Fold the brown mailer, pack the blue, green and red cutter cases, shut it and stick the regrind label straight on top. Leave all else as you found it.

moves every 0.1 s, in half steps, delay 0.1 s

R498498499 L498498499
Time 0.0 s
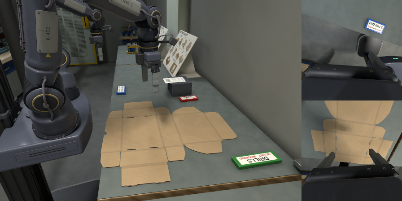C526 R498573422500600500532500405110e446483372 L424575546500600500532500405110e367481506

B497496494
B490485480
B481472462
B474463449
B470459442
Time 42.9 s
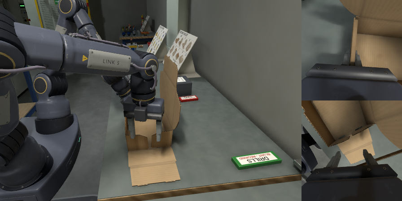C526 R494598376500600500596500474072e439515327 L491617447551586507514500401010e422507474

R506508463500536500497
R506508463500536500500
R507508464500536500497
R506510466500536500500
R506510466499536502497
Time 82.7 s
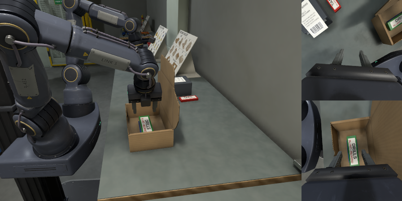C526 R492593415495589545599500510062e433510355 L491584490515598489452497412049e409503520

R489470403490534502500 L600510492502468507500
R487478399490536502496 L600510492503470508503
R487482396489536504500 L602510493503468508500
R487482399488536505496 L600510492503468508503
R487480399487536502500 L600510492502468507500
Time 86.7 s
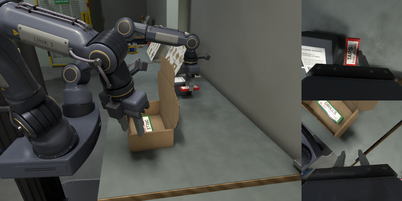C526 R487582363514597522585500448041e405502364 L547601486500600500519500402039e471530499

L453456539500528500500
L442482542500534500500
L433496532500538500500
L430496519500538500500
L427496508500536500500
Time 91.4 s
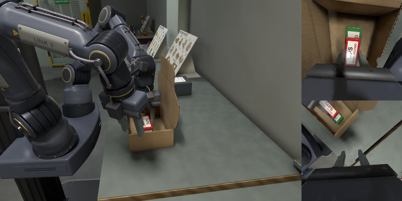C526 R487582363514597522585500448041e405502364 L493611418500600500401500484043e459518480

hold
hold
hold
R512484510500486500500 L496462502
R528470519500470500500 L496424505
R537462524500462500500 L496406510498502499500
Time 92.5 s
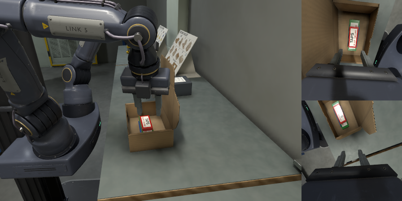C526 R498571369504597526598501483041e418505357 L493587427501600495401500485057e449510493

R547466528498464499500e568528474 L502446584487500499500
R559470533498466499500e582534481 L502446584487500499500
R574480540500476500500e597538495 L500448582489500498500
R580492543500486500500 L503446582489500498489
R552500529500494500500 L511448579487500499500
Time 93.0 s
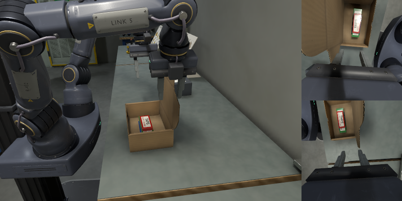C526 R515563378496597526599500514041e437513353 L494571450503598482401500485044e435505511

R516500512 L525454572487500499500
L552468547491500498500
L574488519
R501498498 L558500503
R500498500
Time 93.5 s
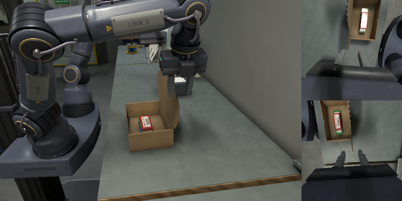C526 R519564381496597526599500515041e445516354 L504563463504597475401500485041e433506516

hold
L496498502498500499500
hold
hold
hold
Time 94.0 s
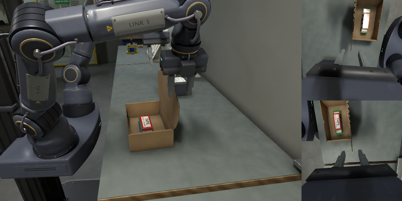C526 R520563381496597526599500515041e445516354 L507564463504597474401500485041e435507515

hold
L496498499
hold
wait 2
R498522506500500500494 L500522494500500500494
R498546514500500500490 L499546489500500503489
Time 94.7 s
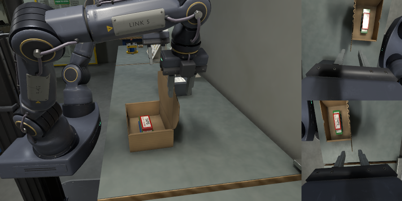C526 R520564381496597526599500515041e445516354 L507564462504597474401500485041e435507515

R498558517 L501558487
R497552516499498502500 L501552487
R496530510 L498530493
R496510505 L498510499
hold
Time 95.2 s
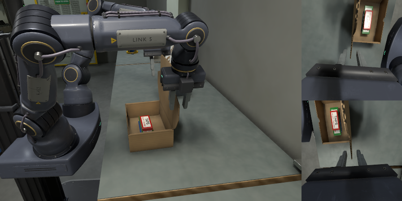C526 R519576384495597525599501516031e446517353 L507576459503597474401499485030e439508514

R497498500500502500469 L497498500500498500470
hold
hold
hold
R497498500500502500500 L497500500500498500500
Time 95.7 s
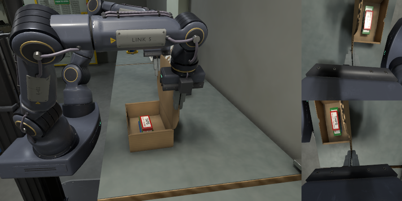C526 R519576384495597525599501515002e445517353 L507576459503597474401499484002e439508514

R492498501501516498500 L490500499498486499500
R484498500501532496500 L484500497500470497500
R479498500501538496500 L478500494500462497500
R480498501503540497500 L478500494500460497500
R482500503501540498500 L480500493500460497500
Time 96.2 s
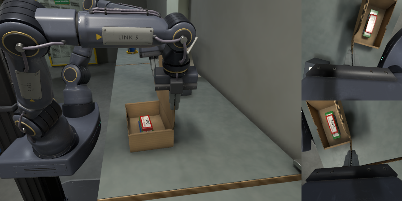C526 R516576384502597526600499494002e439513353 L504576459510597476407501463002e434506514

R480500504501542498500 L481500491500460497500
R480500504503542497500 L481500491500460497500
R481500507501542496500 L482500490500460497500
R482500508501540498500 L484500488498462499500
R482500508501540498500 L484502488498462499500
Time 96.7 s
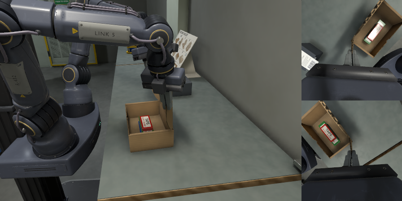C526 R512576384514596525592497461002e428508356 L500576457521596481425503434002e427503513

R481500510503540497500 L485502487500460497500
R482500511503540497500 L485502487498460496500
R484500512503540497500 L486502485497460497500
R484500512503538497500 L488502487497462497500
R481502513502538494500 L485504484500462494500
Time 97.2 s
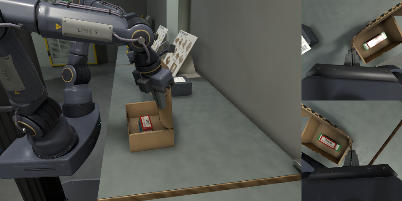C526 R507576387525595519569496428002e418505359 L497576453530595490457504410002e424502511

R477506512502538491500 L480508483499462492500
R475508510504536490500 L479510484499464492500
R477510512504536493500 L479512484499466492500
R477510512505536494500 L482512484497464492500
R478512513507534495500 L482514484495464493500
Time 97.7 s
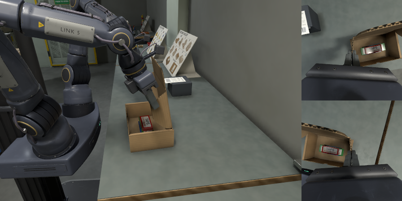C526 R502578390539591512540495408002e408503362 L493578448541591501490505401002e422501507

R478514513508534494500 L483516483492464493500
R478514513511534494500 L482516484492466493500
R477518509509524489500 L479520487495476488500
R475524505507512485500 L475526492497488482500
R474528499504504483500 L474530496500496482500
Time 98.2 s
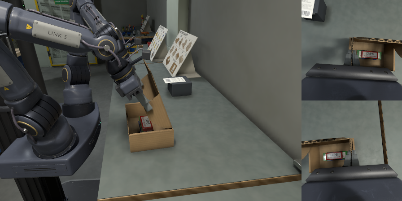C526 R498581392550586508514501401002e399502364 L489580445549587508517500401002e423500502

R476530497503500481500 L476532497501500480500
R479532497503500479500 L477534499503500479500
R480532499503500479500 L480534499503500481500
R487520499 L487522499501500490500
L494512500
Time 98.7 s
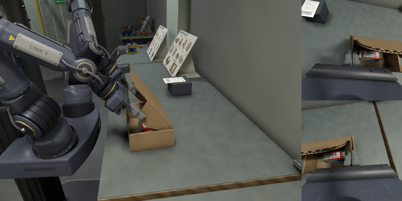C526 R492588392568572511513503401002e389502369 L483588443568573511518498402002e421499497

hold
R499502502
R499502502499500502516
hold
hold
hold
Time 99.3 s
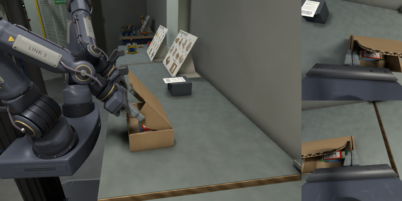C526 R492589391568572511513503401002e389502370 L483588443568572511519498402002e421499495

hold
hold
R497494497499498502500
R488476487499494502500e465512491
R478456476496488502492
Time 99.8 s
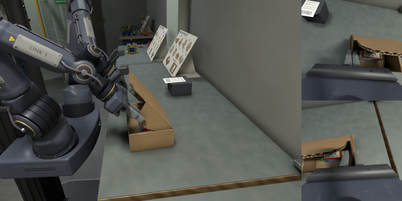C526 R491589391567573510513502401018e389503369 L483588443568572511519498402002e421499495

R495460464495478503500
R525480453492468506489
R547498448489464509500
R550500451488464508484
R551502460488464505500
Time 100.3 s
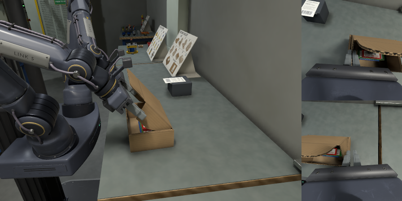C526 R493582383562576519531499405009e388506361 L483588443568572511519498402002e421499496

R551506475488464505500
R552510495489464506500
R552514511489464506500
R552516519489464506500
R554518523489464506500
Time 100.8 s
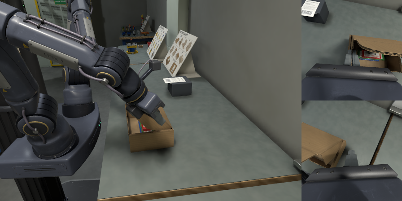C526 R508584377547583531563493423000e410503362 L483588443568572511519498402002e421499496

R551518526489466506500
R550518528489464506500
R545520531489464506500
R534520535490466505500
R520522541489464506500
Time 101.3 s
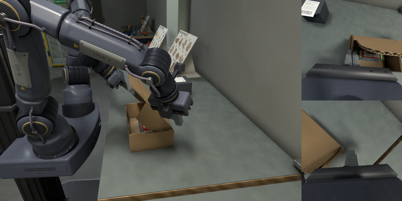C526 R522589384530589535585491449000e433505368 L483588443568572511519498402002e421499496

R509524545489464506500
R501526554489464506500
R493528557490464505500
R487528560490464505500
R486528559489464506500
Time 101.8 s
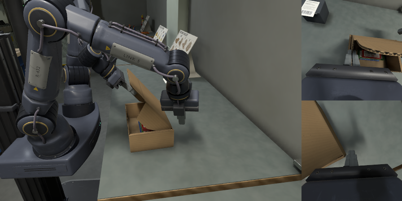C526 R525596395514593534597493477000e446509373 L483588443568572511519498402002e421499496

R486528562489464506500
R487528560489466506500
R483528562492472506500
R479526561495482503500
R476520556499490502500
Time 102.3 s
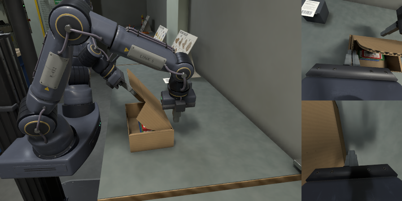C526 R521604412498596527599499512000e454512381 L483588443568572511519498402002e421499496

R478516550 L499504502500500503516
R485510532500500500500
hold
R496500502
hold
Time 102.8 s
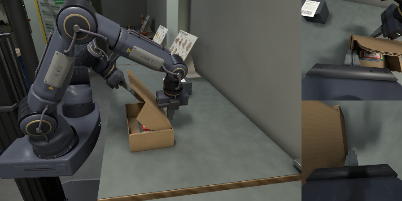C526 R517608422496597526599500516000e455513385 L483589443568572512519498402006e421499495

hold
L496496502500502500503
R497502500 L477474493
R499504502 L450446481500500500517
R497506500 L438430462
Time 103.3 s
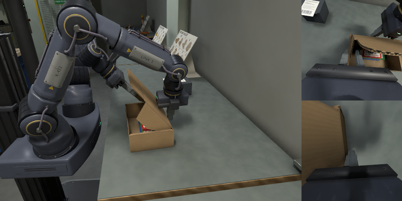C526 R517608422496597526599500516000e455512385 L482587443567573511518498402021e420499497

R497506500 L442434447500500500521
L450438435
L456440432500500500518
R499504502 L482440439499500504500
L512442450501502508511
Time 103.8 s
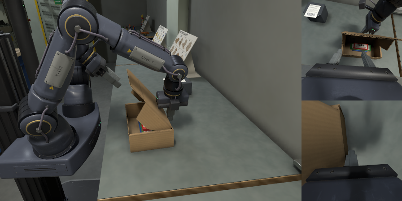C526 R517609422495597525599501516000e456513385 L468570429567573511518498402069e417498494

L537448461501504511500
L546454468501504511500
L533470484501502508500
L512488495
hold
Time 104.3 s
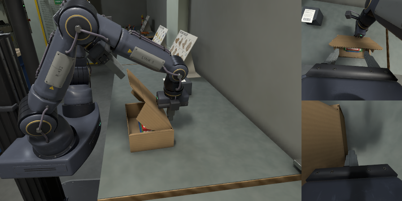C526 R517609422495597525599501516000e456513385 L475558419560579510516500401080e422499489

hold
L514502502
L526506504
L523512504
L509514502
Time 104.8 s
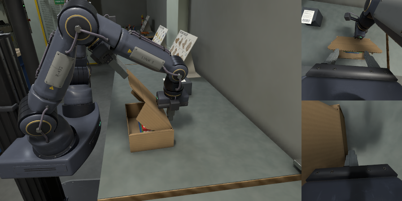C526 R517609422495597525599501516000e456513385 L479559419560579510516500401080e423500488

L496516499
L492522501
L487530499
L486536498499500504500
L487542499499500507500
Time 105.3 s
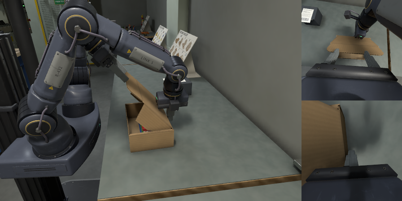C526 R517609422495597526599501516000e456513385 L478561419561579510516500401081e423500487

L492546501498500509500
L499552502498500509500e520504496
L506556502498500509500
L515558505498500509500
L516560503498500509500
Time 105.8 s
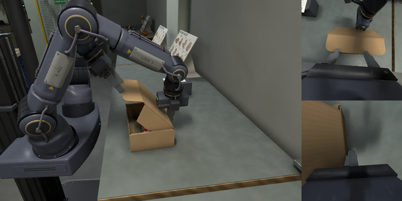C526 R517609422495597526599500516000e456513385 L474572419554583509516500401080e425500486

R496504499 L513564503499500507500
R494508498 L506564502499502504500
R496514499 L503558503
R497516500 L503548503
R499514502501500496500 L499540502500500500500
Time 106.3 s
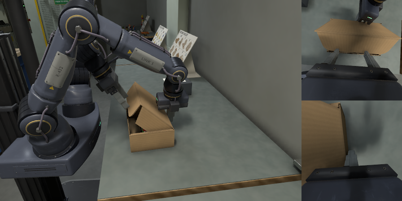C526 R517611422495597525599500516000e456513385 L476588419549587508516500401080e430502482

R502510501502500491500 L494536500
R502508501501500490500 L493534499
R502512501501500493500 L494528500
R502512501502500491500 L493514502
R504512501502500489500 L493502499
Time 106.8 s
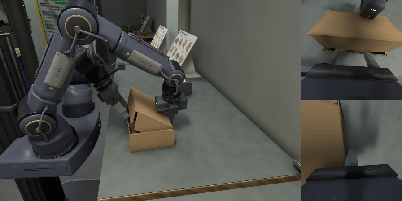C526 R517613422500597526599496516000e456513385 L475597419549587508516500401080e432503477

R506510502503500487500 L493498499
R506510502505500485500 L496498499
R504510501 L497498500
R502510501e499500504
Re499500504
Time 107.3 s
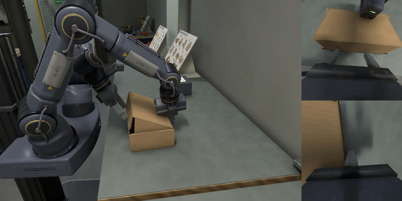C526 R518614422507596527598488516000e455512384 L474598419549587508516500401080e432503477

R502508501502500494500
hold
hold
L502500501
L504500501
L509500502
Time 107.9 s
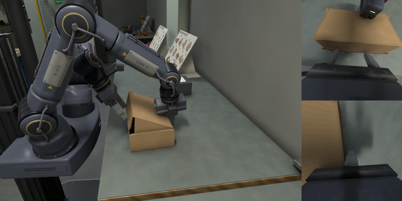C526 R518614422508596526598488516000e454512385 L474598419549587508516500401080e431503477

L510502504
R503510503504502493500
R507510501505502491500 L503500503
R507504501505500491500 L499498502
R503504500504500493500 L496498502
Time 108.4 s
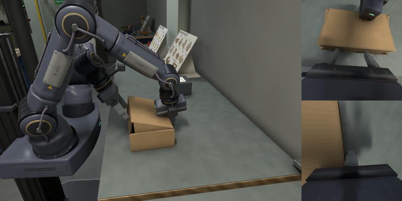C526 R519615422510596527598485515000e454512385 L475598419549587508515500401080e432503477

L494498500
hold
hold
hold
R506506502504500490500 L468480515501516496500
R510506504505500485500 L443462532502530491488
